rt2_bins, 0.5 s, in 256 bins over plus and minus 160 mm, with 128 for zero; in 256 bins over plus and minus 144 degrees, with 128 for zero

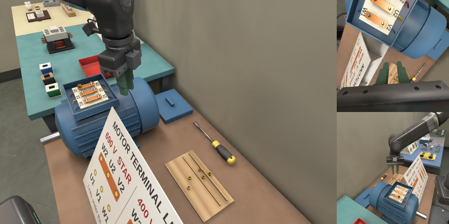R 508 105 293, 0 1 -100, 94 34 1, 19. Base. Camera 270 -278 629, 52 49 -70, 69 -72 1

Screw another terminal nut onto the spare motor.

0 147 58 84 128 128 170 211 128 128 128
